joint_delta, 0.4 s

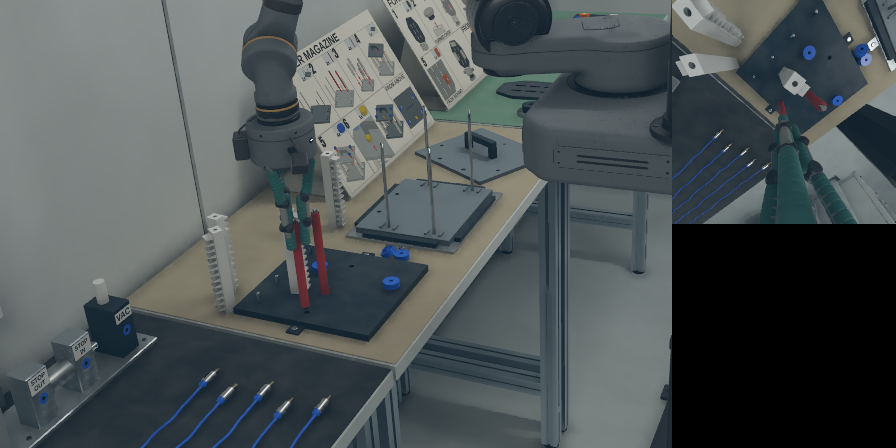R joints -19 -11 43 116 -6 25 24, 503 217 136, 0 0 -100, -1 -100 0, 12. Torso joints 936. Base. Camera -254 1369 841, 46 -77 -45, -88 -46 -10

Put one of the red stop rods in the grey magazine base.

R498504364482448683483488 B500500500
